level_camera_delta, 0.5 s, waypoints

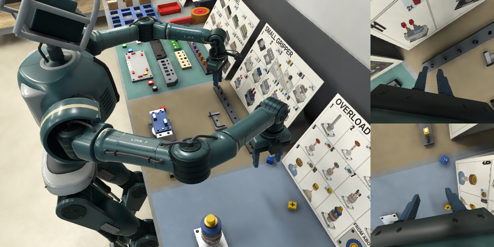R 197 830 681, 0 100 -1, 97 0 26, 63. L 77 884 1174, 0 100 0, -48 0 -87, 24. Base. Camera 938, -5 69 72, 100 7 0

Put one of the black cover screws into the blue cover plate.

R500500500 L499523499
